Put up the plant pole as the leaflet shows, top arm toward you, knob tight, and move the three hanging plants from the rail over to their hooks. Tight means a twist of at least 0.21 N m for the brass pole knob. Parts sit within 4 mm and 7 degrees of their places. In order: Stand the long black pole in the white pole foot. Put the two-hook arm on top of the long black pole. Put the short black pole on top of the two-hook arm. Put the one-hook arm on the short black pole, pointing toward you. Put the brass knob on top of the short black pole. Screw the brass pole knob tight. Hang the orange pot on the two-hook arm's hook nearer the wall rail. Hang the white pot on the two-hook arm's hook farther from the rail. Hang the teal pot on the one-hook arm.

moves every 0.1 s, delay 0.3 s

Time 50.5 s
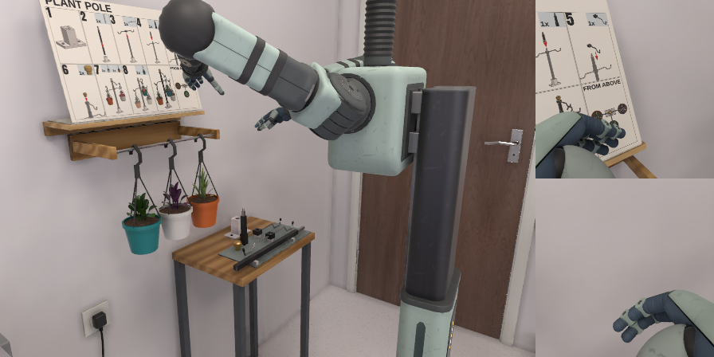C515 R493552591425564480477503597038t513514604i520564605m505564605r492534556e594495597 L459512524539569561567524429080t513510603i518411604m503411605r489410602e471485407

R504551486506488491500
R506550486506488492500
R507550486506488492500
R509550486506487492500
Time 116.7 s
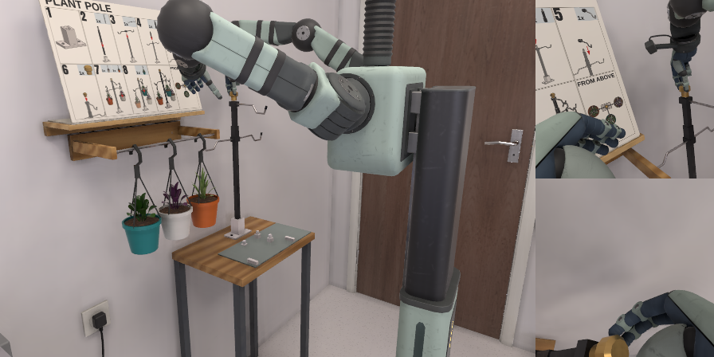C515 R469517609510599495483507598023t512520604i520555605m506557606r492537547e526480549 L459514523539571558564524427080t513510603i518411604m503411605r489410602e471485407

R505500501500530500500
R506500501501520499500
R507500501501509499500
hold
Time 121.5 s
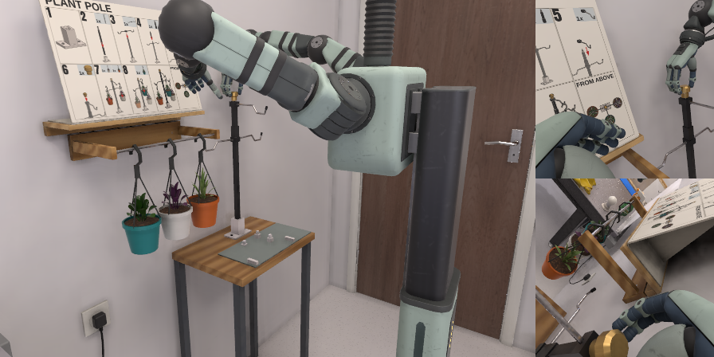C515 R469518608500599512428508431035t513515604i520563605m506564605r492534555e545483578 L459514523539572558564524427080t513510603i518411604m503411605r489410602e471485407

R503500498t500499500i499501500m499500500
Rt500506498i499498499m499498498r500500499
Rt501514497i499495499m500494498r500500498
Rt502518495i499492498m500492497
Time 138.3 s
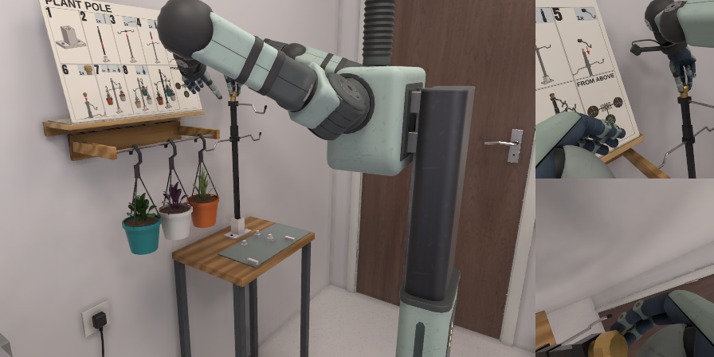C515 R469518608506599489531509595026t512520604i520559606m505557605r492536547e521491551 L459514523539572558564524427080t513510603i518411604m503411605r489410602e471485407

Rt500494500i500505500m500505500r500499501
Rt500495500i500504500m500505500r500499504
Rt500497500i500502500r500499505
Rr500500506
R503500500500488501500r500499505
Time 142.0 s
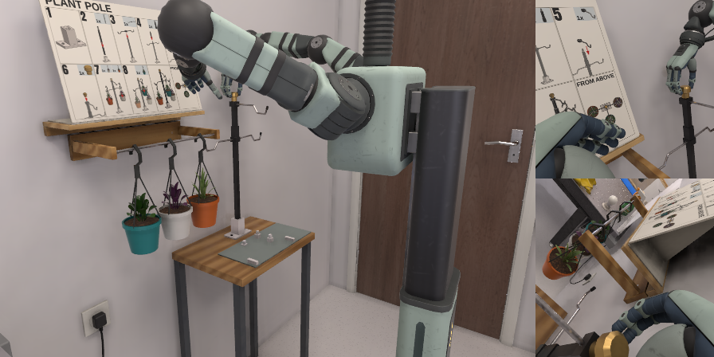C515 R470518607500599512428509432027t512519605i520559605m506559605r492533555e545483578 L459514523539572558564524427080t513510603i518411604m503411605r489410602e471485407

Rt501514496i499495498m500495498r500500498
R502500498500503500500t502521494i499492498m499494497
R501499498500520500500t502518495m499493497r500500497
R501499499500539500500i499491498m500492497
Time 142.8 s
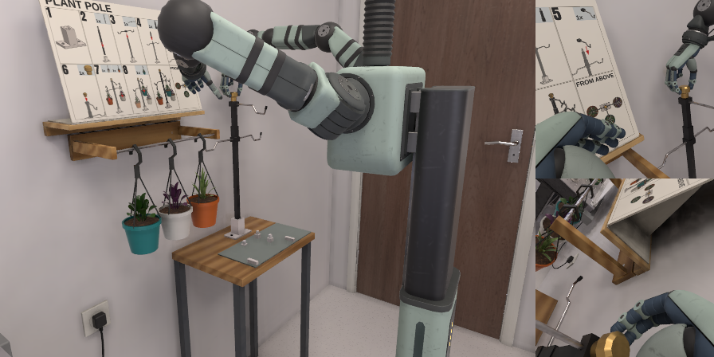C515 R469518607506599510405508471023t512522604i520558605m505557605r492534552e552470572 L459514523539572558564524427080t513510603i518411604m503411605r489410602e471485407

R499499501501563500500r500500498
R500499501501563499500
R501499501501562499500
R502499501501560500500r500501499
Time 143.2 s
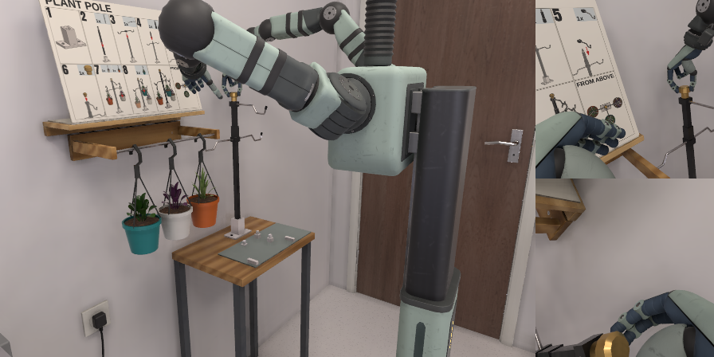C515 R469518608512599502417509555023t512522604i520558605m506557605r492534550e548462558 L459514523539572558564524427080t513510603i518411604m503411605r489410602e471485407

R502499500501556500500
R500499498500549501500e454562493
R498499496500544501500e470559510
R502499497500532500500r500501499e486543518
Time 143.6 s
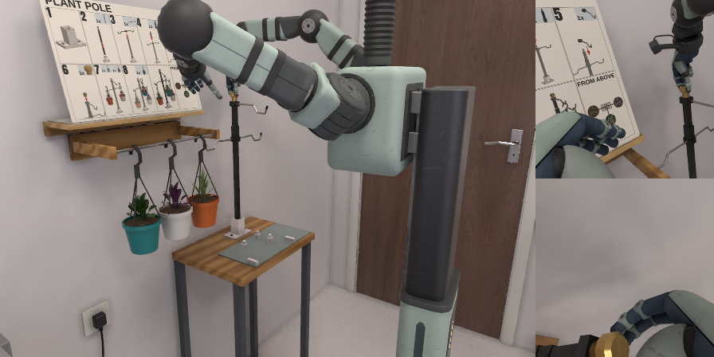C515 R470518609510599493487509599023t512522604i520558605m506557605r492534548e529475547 L459514523539571558564524427080t513510603i518411604m503411605r489410602e471485407

R505499497501515499500
R506499498500504500500
hold
hold
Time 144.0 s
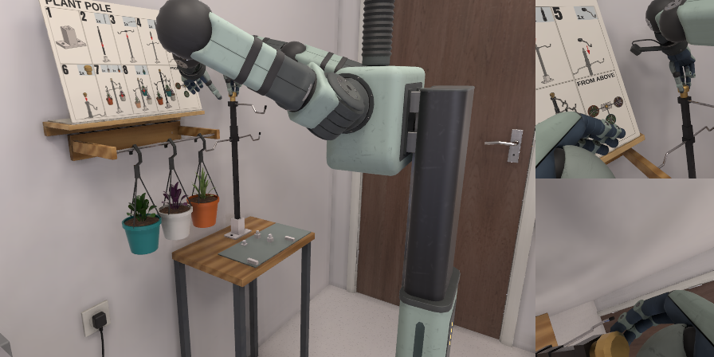C515 R468518608505599489531509595023t512522604i520558605m506557605r492535547e521491550 L459514523539572558564524427080t513510603i518411604m503411605r489410602e471485407

hold
hold
hold
hold
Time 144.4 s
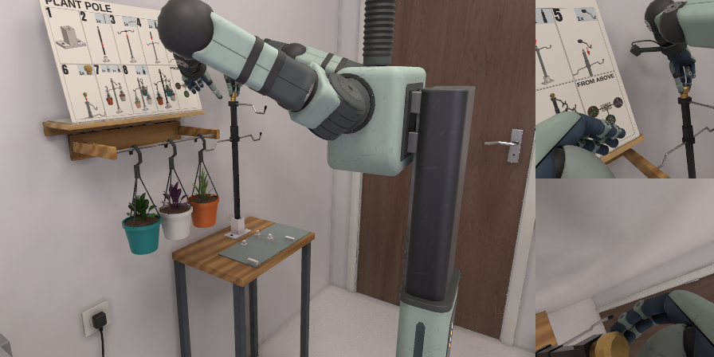C515 R469518608505599489531509595023t512522604i520558605m506557605r492535547e521491551 L459514523539571558564524427080t513510603i518411604m503411605r489410602e471485407

Rt501509498i499496499m499496499
Rt499500500i500499500m500499500
Rt500499500i500501500m500501500
hold
Rt501500500i500501500m500501500
R503500499t500499500i500501500m500501500
Rt500496500i500505500m500505500
Ri500504500m500504500
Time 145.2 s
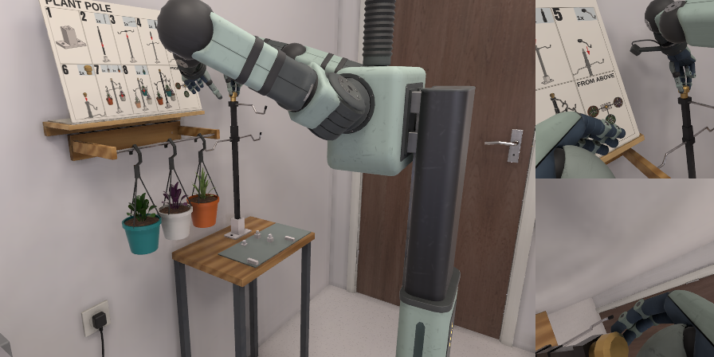C515 R469518608505599489531509595027t512519604i520559605m506559605r492535547e521491551 L459514523539571558564524427080t513510603i518411604m503411605r489410602e471485407

Rr500499502
Rt501498500r500499504
R503500500500492500500r500499505
R503500500500477500500r500499505
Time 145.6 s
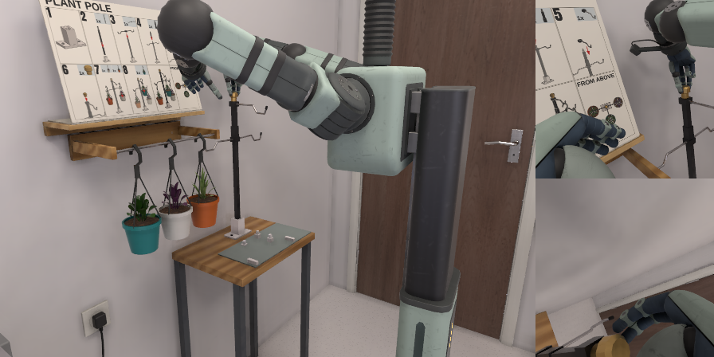C515 R468518608505599489531509595034t512516604i520563605m506563605r492535547e521492551 L459514523539571558564524427080t513510603i518411604m503411605r489410602e471485407

R504500499500466500500r500499504
R505500499500459500500r500500503
R505499499500451500500
R502499499500444500500
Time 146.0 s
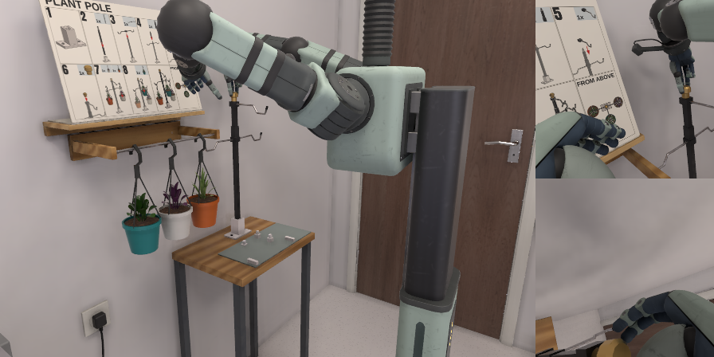C515 R468519608508599491505509599036t513515604i520563605m506563605r492534553e524482546 L458514523539571558564524427080t513510603i518411604m503411605r489410602e471485407

R501500498500440501500
R500501499499439501500
R500500499499438501500
R501500499499438501500
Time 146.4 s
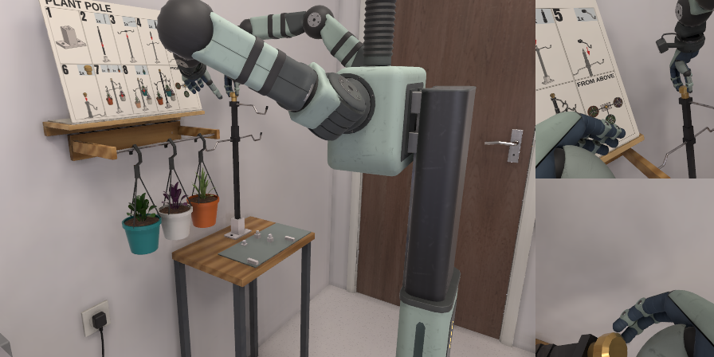C515 R469518608513599499435509575036t513515604i520563605m506563605r492534555e543463554 L459513523539572558564524427080t513510603i518411604m503411605r489410602e471484407

R502500499499438501500
R503501500500441500500
R503502501500448500500
R503502501500455499500
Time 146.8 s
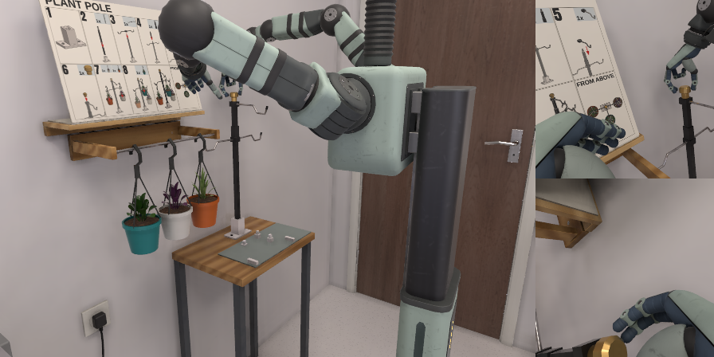C515 R468518607508599509400508497036t513515604i520563605m506563605r492534555e553465568 L459514523539572558564524427080t513510603i518411604m503411605r489410602e471485407

R503502501500463499500e472546514
R503501500500479500500
R503500498499493500500
hold
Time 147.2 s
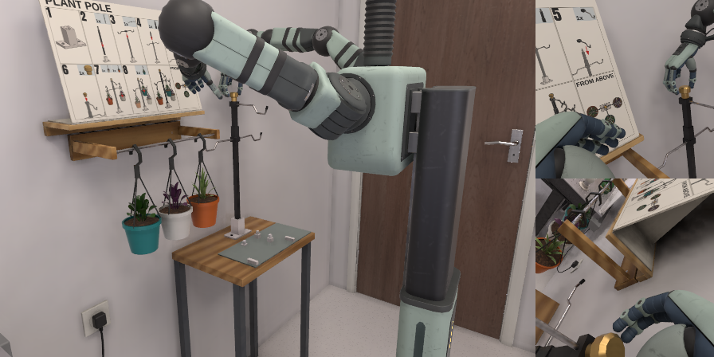C515 R469518608501599513423509436036t513515604i520563605m506563605r492534555e545481577 L459514523539572558564524427080t513510603i518411604m503411605r489410602e471484407

hold
R504500497t500502500i500498500m500498500
R504501497t500506500i500495500m500494500
R504500498t500509500i500491500m500494500
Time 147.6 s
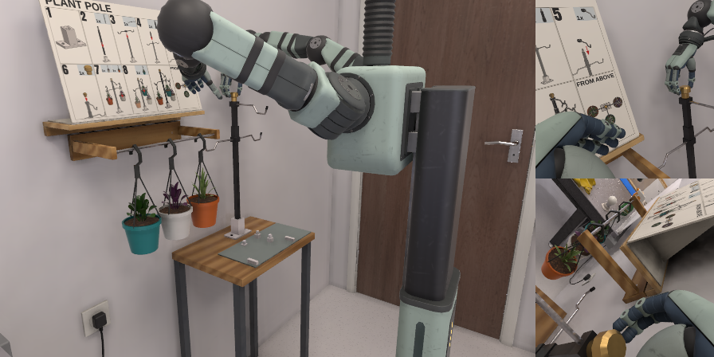C515 R469518608500599512428508432036t513515604i520563605m506563605r492534555e544484578 L459514523539572558564524427080t513510603i518411604m503411605r489410602e471484407

Rt500504500i500496500m500495500
Rt500499500i500495500m500495500
Rt501506499i499498500m500497499
Rt501514497i499495499m499495498r500500498
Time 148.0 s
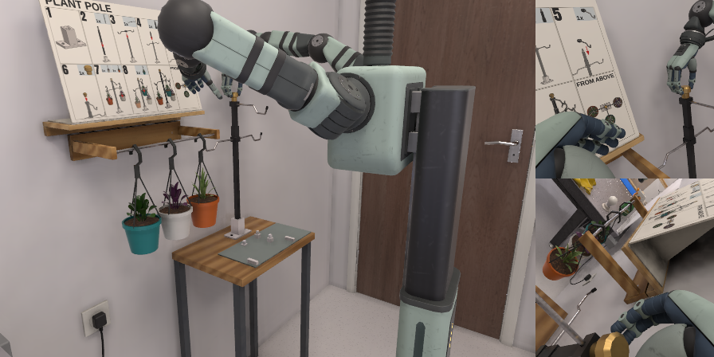C515 R470518607500599512427508432026t513519605i520558605m506558605r492534555e545482578 L459514523539572558564524427080t513510603i518411604m503411605r489410602e471484407

R502500499500503500500t502521494i499494498m499494497
R501500499501520500500i499493497m499493497r500500497
R500499499501539500500t502519494i499490497m500490496
R501499498500552500500t502518495m500490497r500500498
R501499499500558500500r500500498e506466468
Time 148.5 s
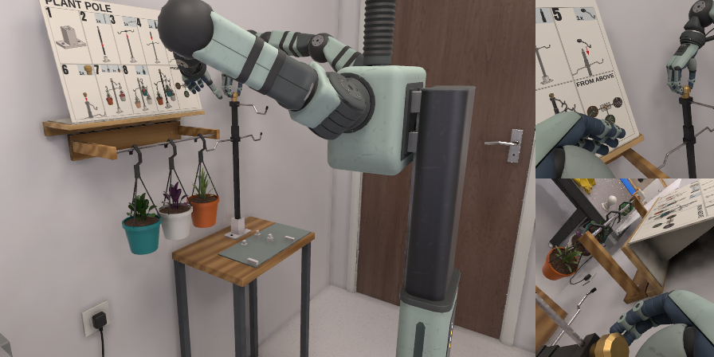C515 R469518607501599512425508435023t512521604i520557605m505557605r492534553e548478577 L459514523539572558564524427080t513510603i518411604m503411605r489410602e471484407

R500499501501561500500r500500498
R499499502501562500500
R499499501501562500500r500500498
R500499501501563500500
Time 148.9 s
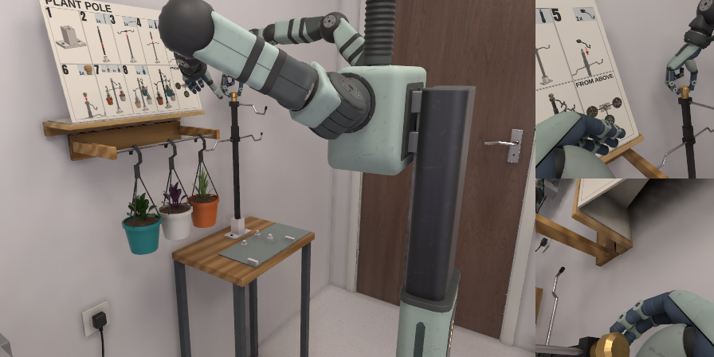C515 R469518607509599508400509503023t512521604i520557605m505557605r492534551e552463565 L459513523539572558564524427080t513510603i518411604m503411605r489410602e471484407

R502500501501562500500
R503499502501561499500r500501498
R502499501500556500500
R499499498500549501500e454563494
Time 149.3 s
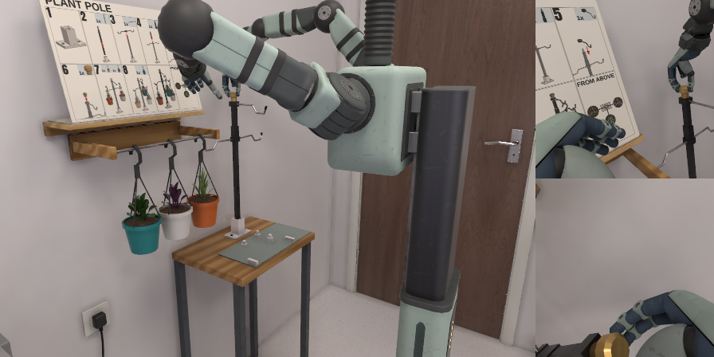C515 R469518608512599498439509579023t512521604i520557605m505557605r492534549e540465551 L459514523539572558564524427080t513510603i518411604m503411605r489410602e471484407

R499499497500544501500e470560511
R502499496500531499500r499501500
R505500497501515499500
hold
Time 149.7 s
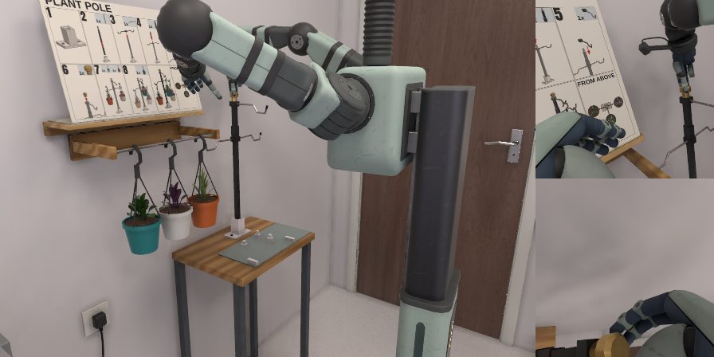C515 R469518608507599490511509599023t512521604i520557605m505557605r492535547e522486548 L458514523539571558564524427080t513510603i518411604m503411605r489410602e471484407

R505499497
hold
hold
hold
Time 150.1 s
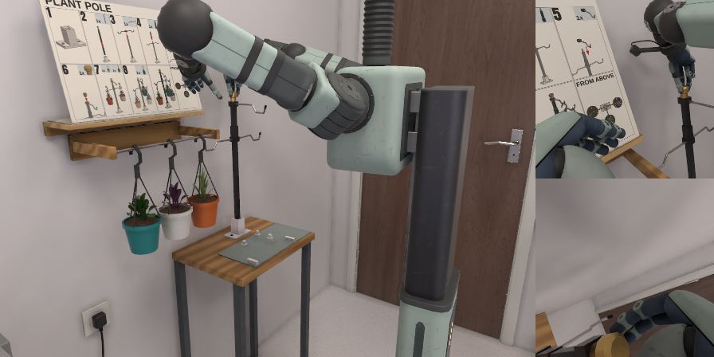C515 R469518608505599490531508595023t512521604i520557605m505557605r491536547e521491550 L459514523539572558564524427080t513510603i518411604m503411605r489410602e471484407

hold
hold
R506499500
R506499500
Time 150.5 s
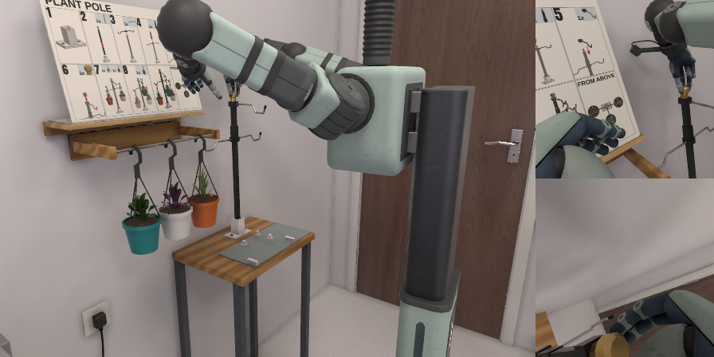C515 R468518608505599490531508595023t512521604i520557605m505557605r491536547e521491550 L459514523539571558564524427080t513510603i518411604m503411605r489410602e471484407

hold
hold
Rt502513497i499493499m500493498
Rt501504499i500498499m500498499
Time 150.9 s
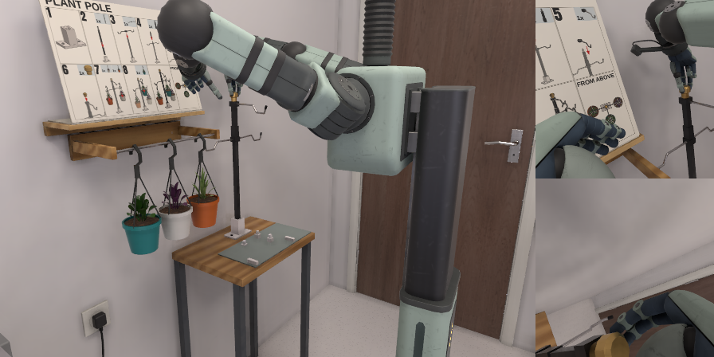C515 R469518608505599489531508595023t512521604i520557605m505557605r491536547e521490550 L459514523539571558564524427080t513510603i518411604m503411605r489410602e471484407

Rt500499500i500501500m500501500
hold
Ri500501500m500501500
Rt500499500i500501500m500501500
Rt500497500i500503500m500503500
Rt500494500i500505500m500505500r500499503
R504500500t500496500r500499504
Rt500498500r500499504
Ri499501500r501499505
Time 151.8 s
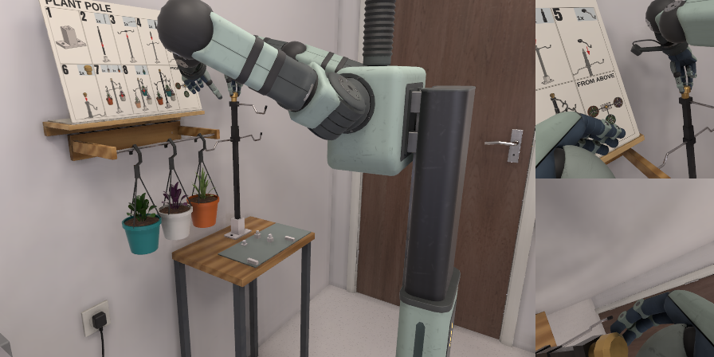C515 R469518608505599490531508595030t512518605i521560605m505560606r491536547e521490550 L459514523539571558564524427080t513510603i518411604m503411605r489410602e471484407

hold
R503500500499496500500r500499503
R502500500499482501500r500500502
R503500501500467501500
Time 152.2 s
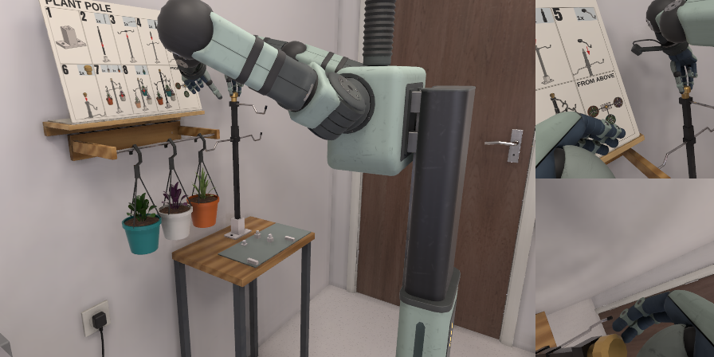C515 R469518608505599490531508595037t512515605i520564605m505564606r491534553e521490550 L459514523539571558564524427080t513510603i518411604m503411605r489410602e471484407

R505500499501457499500
R505499499500449499500
R502499498500441500500
R501500498500438501500
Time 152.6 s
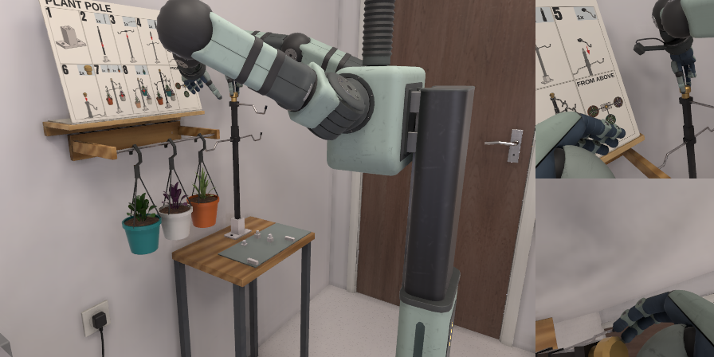C515 R469518608508599491500509600037t512515605i520564605m505564606r492534555e528476546 L458514523539571558564524427080t513510603i518411604m503411605r489410602e471484407

R500501499499438501500
R500501500499438501500
R501500499499438501500
R502501499499438500500
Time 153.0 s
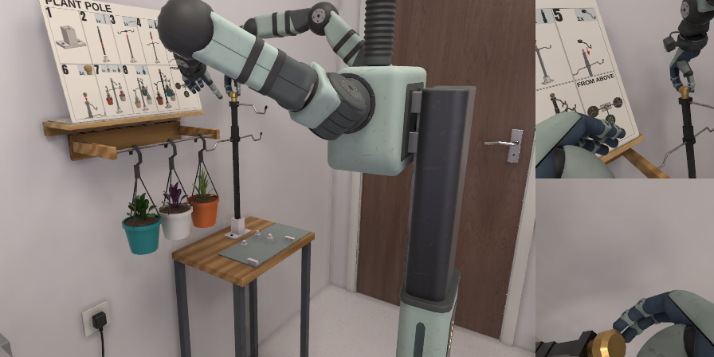C515 R470518608513599501427509567037t512515605i520564605m505564606r492534555e548461557 L459513523539572558564524427080t513510603i518411604m503411605r489410602e471484407

R503501500499441500500
R503501501500447500500
R503502502500453499500
R504502501500463499500e473546515
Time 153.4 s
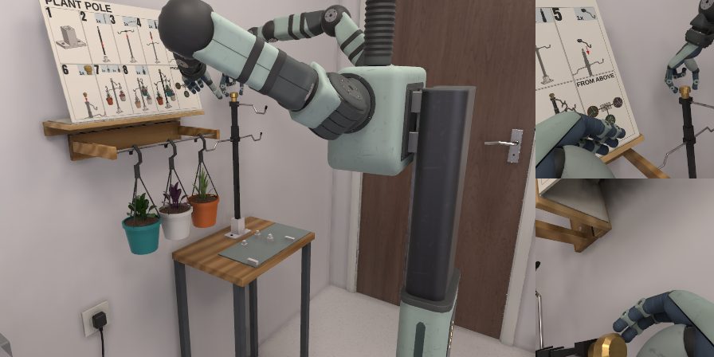C515 R469518607507599510401508486037t512515605i520564605m505564606r492534555e552468571 L459514523539572558564524427080t513510603i518411604m503411605r489410602e471485407

R504502500500480500500
R504500498
hold
hold
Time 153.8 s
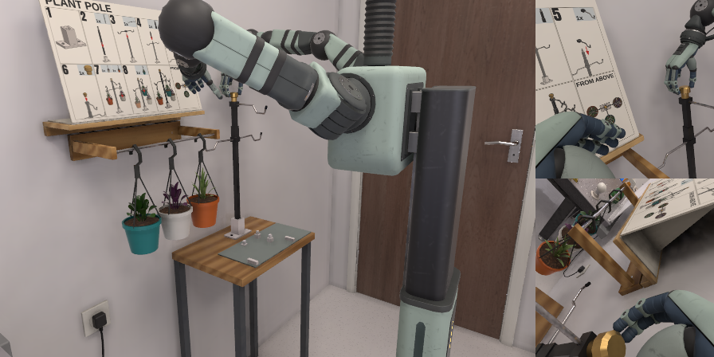C515 R469518608500599513427508433037t512515605i520564605m505564606r492534555e545483578 L459514523539572558564524427080t513510603i518411604m503411605r489410602e471484407

hold
hold
R499502499
R499502498
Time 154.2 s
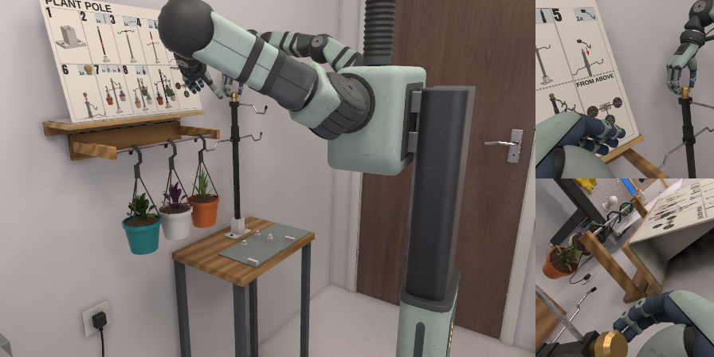C515 R470518608499599513428508431037t512515605i520564605m505564606r492534555e545483578 L459513523539572558564524427080t513510603i518411604m503411605r489410602e471484407

hold
R502499498
hold
hold
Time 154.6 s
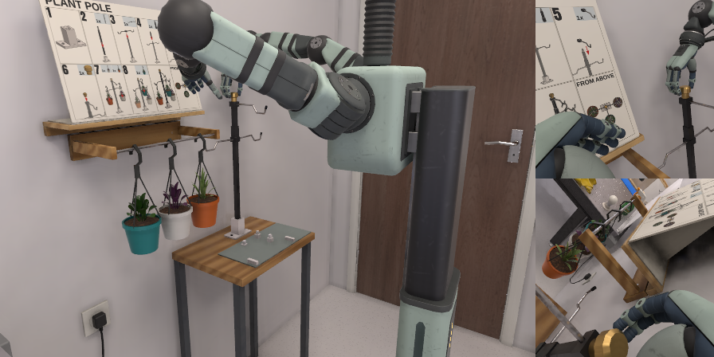C515 R469519608500599513428509431037t512515605i520564605m505564606r492534555e544484578 L459514523539572558564524427080t513510603i518411604m503411605r489410602e471484407

R503500498t500503500i500498500m500497500
R504500497t500506500i500494500m500494500
Rt500510500i500491500
Rt500505500i500495500m500494500
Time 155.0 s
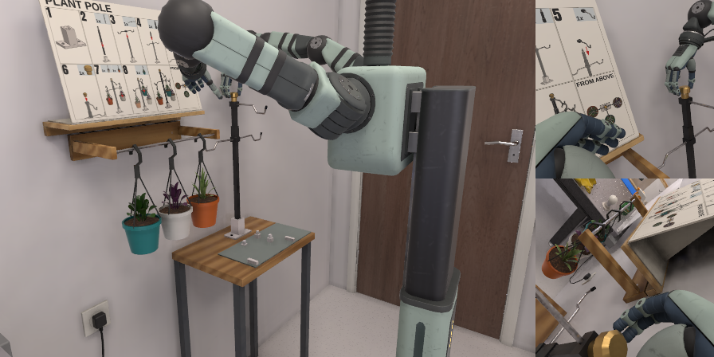C515 R469518608500599513428508431037t512515605i520564605m505564606r492534555e544484578 L459514523539572558564524427080t513510603i518411604m503411605r489410602e471484407

Rt500499500i501500500m500494500
Rt501505499i500497499m500497499
R502500499t501513497i499494499m500496498r500500498
R502500499500503500500t502517496i499493499m500496498
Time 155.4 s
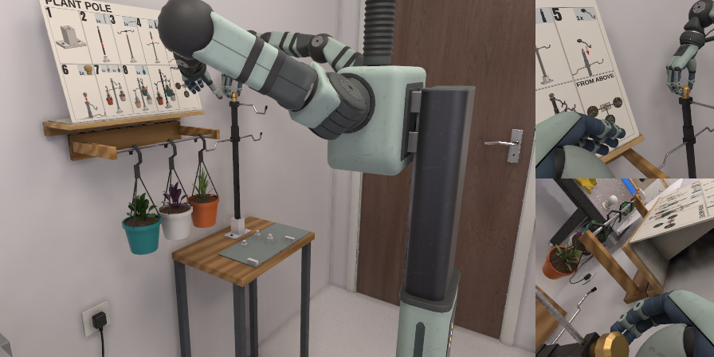C515 R469518607500599513428508431026t512520605i520559606m505558606r492534555e545482578 L459514523539572558564524427080t513510603i518411604m503411605r489410602e471484407

R501500499500520499500t501514497m500495498r500500497
R501499498500538499500t502514496i499492498m500493497
R502499498500550500500t502515496r500500498
R501499500500557501500t503516496i499492498r500500498e508464468
